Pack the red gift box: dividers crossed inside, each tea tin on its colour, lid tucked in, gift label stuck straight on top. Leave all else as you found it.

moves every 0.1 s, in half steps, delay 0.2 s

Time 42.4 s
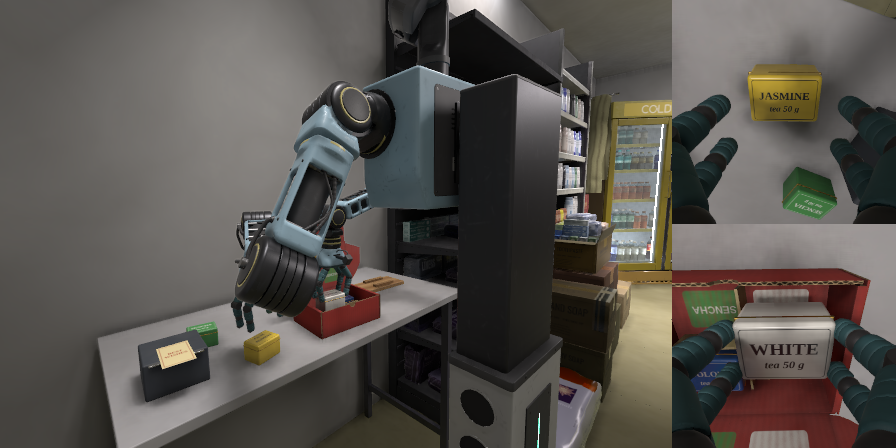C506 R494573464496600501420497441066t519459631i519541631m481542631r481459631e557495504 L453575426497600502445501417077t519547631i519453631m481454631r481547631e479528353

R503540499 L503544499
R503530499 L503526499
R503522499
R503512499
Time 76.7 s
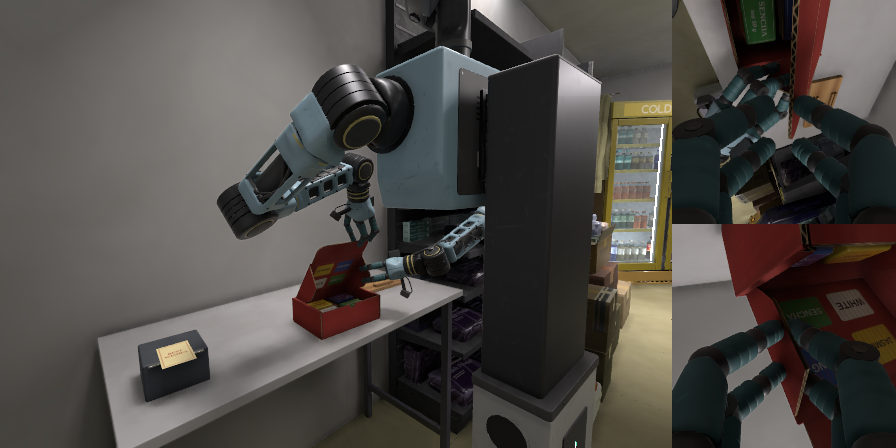C506 R522566487413527542453484413000t518493631i519507632m481510631r481494631e630510485 L518535471508588546444466576012t519514631i519486631m481486631r481514631e457508398

L510540483505500503500
L509542485t500501501
L507542488505500503500
L506540490
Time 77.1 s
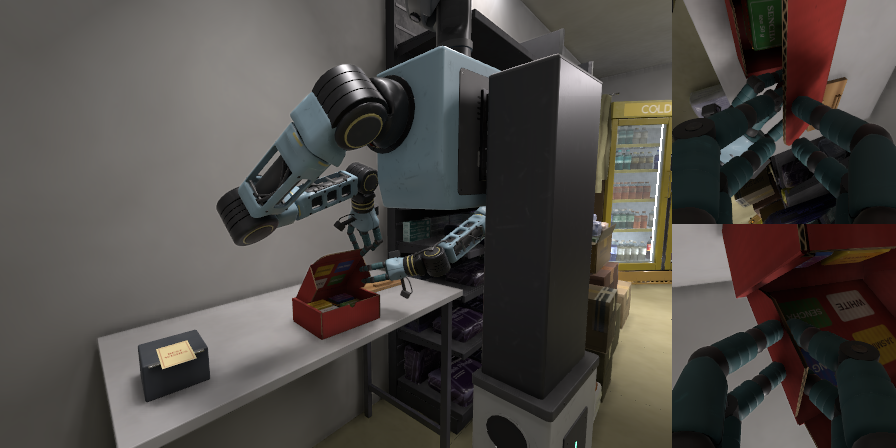C506 R522566487413527542453484413000t518493631i519507632m481510631r481494631e630510485 L520541468506587549445462574011t518512630i519486631m481486631r481514631e458510395

L502528492t500502501
hold
hold
hold
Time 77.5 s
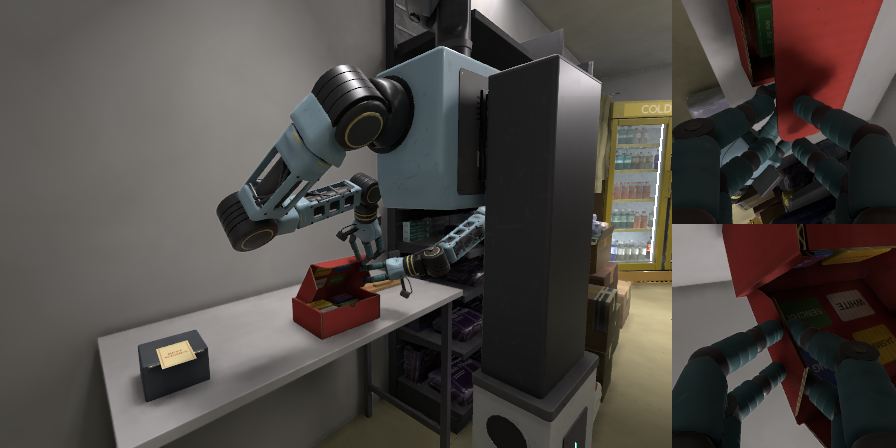C506 R522566487413527542453484413000t518493631i519507632m481510631r481494631e630510485 L521547467505586551446460574013t518514631i519486631m481486631r481514631e458512393

hold
Rt500504499i500491496m500491496r500504499 Lt501500501
Rt500501500i500501500m500501500r500501500
Rt500498500i500502500m500502500r500498500
Rt500496500i500504500m500504500r500496500
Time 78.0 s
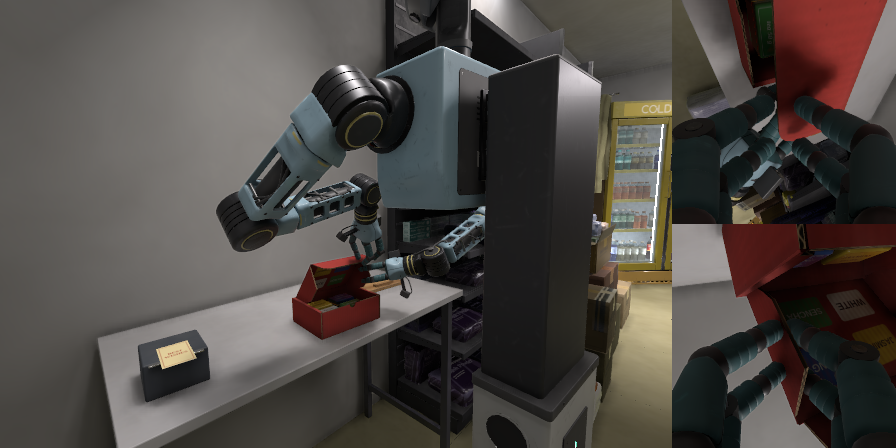C506 R522566487413527542453484413000t518493631i519507632m481510631r481494631e630510485 L521547467505586551446460574013t518515631i519486631m481486631r481514631e458513393

Rt500489500i500511499m500509499r500488500
Rt500483499i500515499m500514499r500484500
Rt500488500i500511499m500509500r500487500 Lt500500499
Rt500495500m500504500
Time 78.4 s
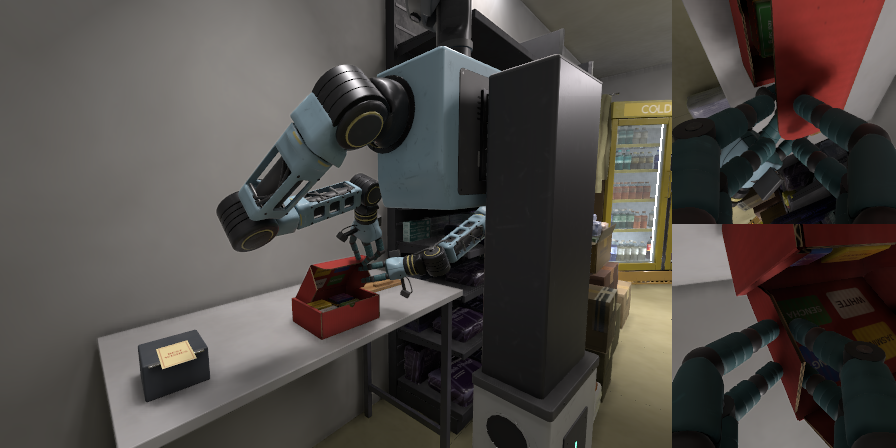C506 R522566487413527542453484413009t518487631i519513632m481515632r481490631e630510485 L521547467505586551446460574012t519514632i519486631m481486631r481514631e458513393

Rr500497500
hold
Re506504494
Re517514475 Li500501500
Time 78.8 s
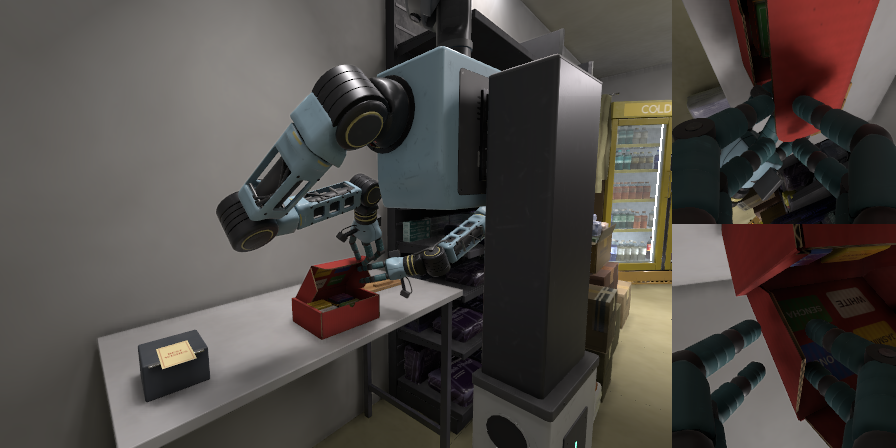C506 R522566487413527542453483413031t518476631i519523631m481523631r481477631e630510485 L521547467505586551446460574012t519514631i519486631m481486631r481514631e458513393

Re529524457 Lt500501501
Re534530444
Re533532438
Re529532433
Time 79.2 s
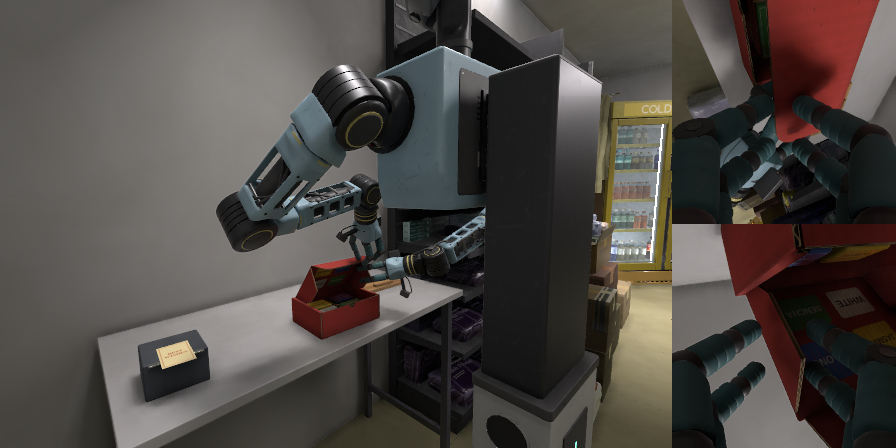C506 R522566487413527542453483413031t518477631i519523631m481523631r481477631e634513479 L521547466505586551446460574012t519514631i519486631m481486631r481514631e458513393

Re525532429
Re520532421
R499498497e517532414
R508498486500500500500e517520426
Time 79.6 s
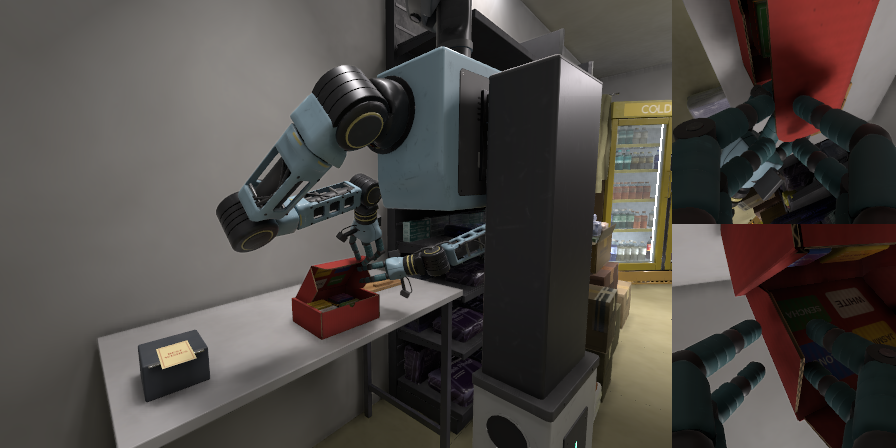C506 R522566487413527542453483413031t518477631i519523631m481523631r481477631e638518470 L521547466505586551446460574012t518514631i519486631m481486631r481514631e458513393

R519494472
R529492457502498501500
R535490446
R541492467491492499500 Li500501499
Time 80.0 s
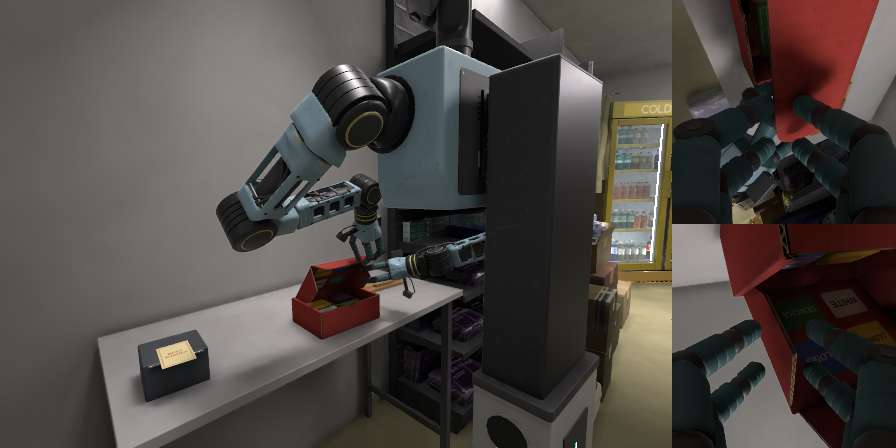C506 R525565483413527541454484413031t518477631i519523631m481523631r481477631e643520457 L521547466505586551446460574012t518514631i519486631m481486631r481514631e458513393

R545494504478484494500
R546498547462472489500 Lt501501500
R545500579453466485500
R532498593448462482500
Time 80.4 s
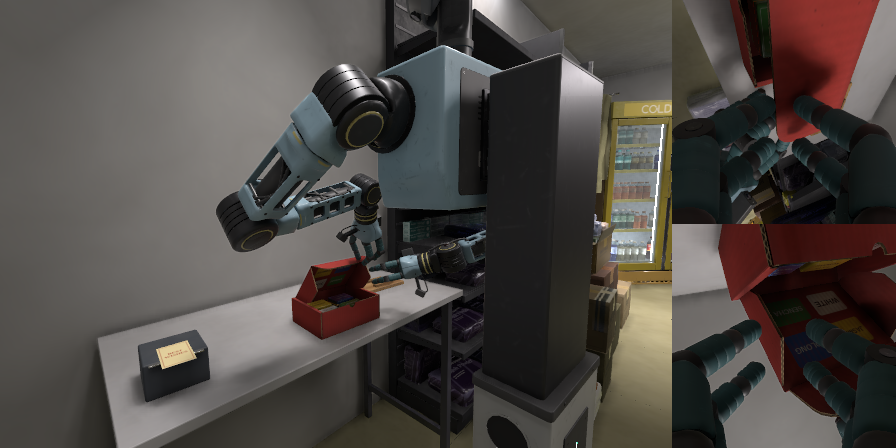C506 R531565480411532534459478412031t518477631i519523631m481523631r481477631e648515458 L521547466505586551446460574012t518514631i519486631m481486631r481514631e458513393

R510496595446462481500e478462578
R469492589445462483500e440504576 Li500501500
R429492581445462483500
R396490570448462482500
